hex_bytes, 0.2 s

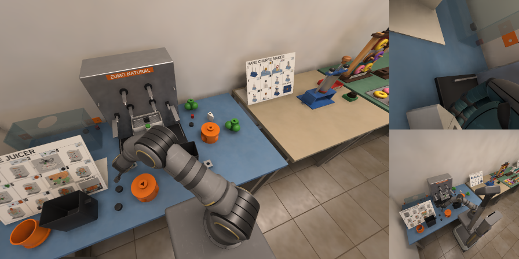R -337 743 389, 19 96 21, -73 -1 68, 21, tips 13 19 105, 18 53 105, 4 53 106. Base. Camera 785, 0 77 64, 100 0 0

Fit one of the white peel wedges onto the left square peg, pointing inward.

800800800800800800EF580B8577F37F47DF7FF800800800800800800
